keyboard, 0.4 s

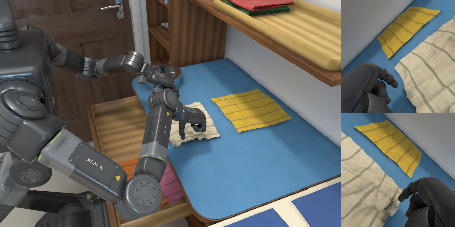R 65 659 742, 8 100 4, 90 -9 43, 48, tips 15 4 125, 15 90 126, 6 43 75, -10 40 67, -21 39 60. L -33 658 962, 12 99 2, -98 12 -17, 49, tips 15 -3 125, 15 -90 125, 6 -44 75, -10 -40 67, -21 -39 60. Base. Camera 1470, -2 61 79, 100 3 0

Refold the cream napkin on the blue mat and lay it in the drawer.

R> d6 f7 w12 j2 L> d27 f8 s14 k1 q1 j3
